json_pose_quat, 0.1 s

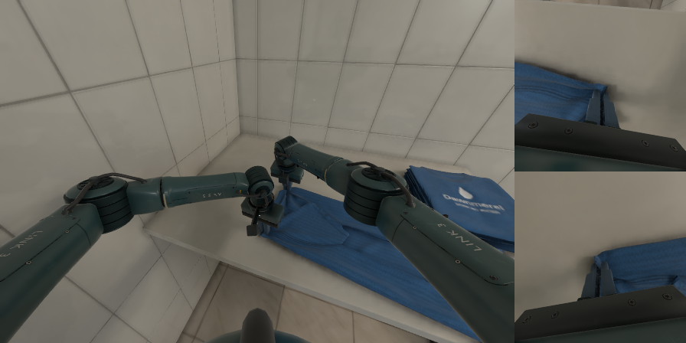R 671 -119 819, 21 -14 -97, -46 -89 3, 5. L 475 -23 817, 10 -10 -99, 47 88 -4, 3. Base. Head 0 36. Camera 116 0 1300, 81 0 -59, 0 -100 0
{"right": {"position": [0.671, -0.119, 0.819], "rotation": [0.042, 0.964, -0.232, 0.119], "gripper": 0.005}, "left": {"position": [0.475, -0.023, 0.817], "rotation": [0.061, 0.243, 0.967, -0.038], "gripper": 0.003}, "base": [0.000, 0.000, 0.000], "head": [0.001, 0.629]}

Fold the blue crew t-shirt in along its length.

{"right": {"position": [0.670, -0.122, 0.821], "rotation": [0.038, 0.965, -0.233, 0.118]}, "left": {"position": [0.475, -0.024, 0.819], "rotation": [0.062, 0.243, 0.968, -0.034], "gripper": 0.004}, "head": [0.003, 0.629]}
